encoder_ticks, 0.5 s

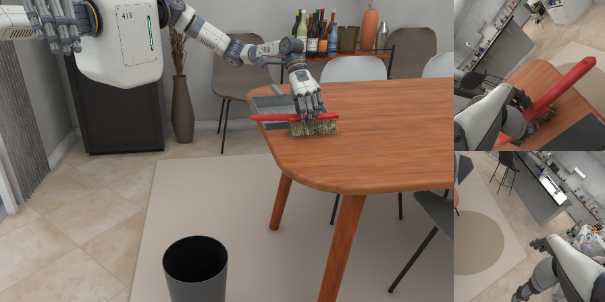R joints 97 80 -55 105 -102 102 -145, 402 -378 1103, -1 0 -100, 96 -27 -1, 96, tips 15 -12 123, 21 106 124, 4 106 125, -13 107 122, -28 104 102. L joints 43 35 -27 75 60 -67 -34, 572 221 817, 13 6 -99, -73 68 -5, 30, tips 15 -25 124, 20 -70 125, 4 -70 125, -12 -69 122, -27 -66 109. Torso joints 507. Camera 1024 -675 1190, -58 68 -44, 77 64 -2
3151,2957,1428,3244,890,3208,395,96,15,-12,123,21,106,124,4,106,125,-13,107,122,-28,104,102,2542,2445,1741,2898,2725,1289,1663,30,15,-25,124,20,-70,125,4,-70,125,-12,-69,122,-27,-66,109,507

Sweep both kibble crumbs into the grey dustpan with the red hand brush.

3151,2958,1428,3245,891,3208,394,96,15,-12,123,21,106,124,4,106,125,-13,107,122,-28,104,102,2399,2590,1829,3066,2812,1277,1671,15,15,-59,111,21,-48,119,5,-60,122,-12,-63,120,-27,-66,109,507
